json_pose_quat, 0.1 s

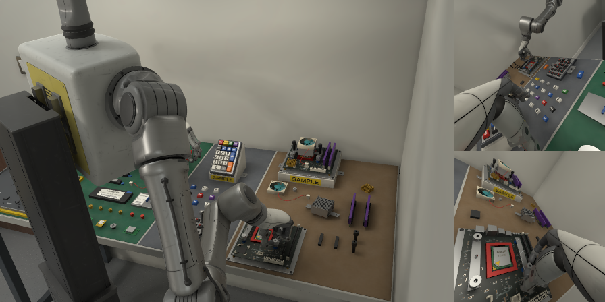R 352 -279 35, 2 -2 -100, 97 -26 2, 5, tips 18 38 122, 18 68 123, 7 49 68, -11 47 60. L 377 192 133, 0 0 -100, -14 99 -1, 104, tips 9 10 133, 25 -112 135, 7 -113 135, -11 -113 131. Base. Camera -307 -903 880, 54 67 -51, 75 -66 -7
{"right": {"position": [0.352, -0.279, 0.035], "rotation": [0.013, 0.794, 0.608, -0.001], "gripper": 0.005, "thumb": [0.018, 0.038, 0.122], "index": [0.018, 0.068, 0.123], "middle": [0.007, 0.049, 0.068], "ring": [-0.011, 0.047, 0.060]}, "left": {"position": [0.377, 0.192, 0.133], "rotation": [0.002, -0.070, 0.998, -0.003], "gripper": 0.104, "thumb": [0.009, 0.010, 0.133], "index": [0.025, -0.112, 0.135], "middle": [0.007, -0.113, 0.135], "ring": [-0.011, -0.113, 0.131]}, "base": [0.000, 0.000, 0.000]}

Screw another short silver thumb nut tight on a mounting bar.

{"right": {"position": [0.353, -0.279, 0.037], "rotation": [0.007, 0.603, 0.798, 0.010], "gripper": 0.000, "thumb": [0.019, 0.042, 0.121], "index": [0.018, 0.067, 0.123]}, "left": {"position": [0.378, 0.192, 0.133], "rotation": [0.001, -0.070, 0.998, -0.002]}}
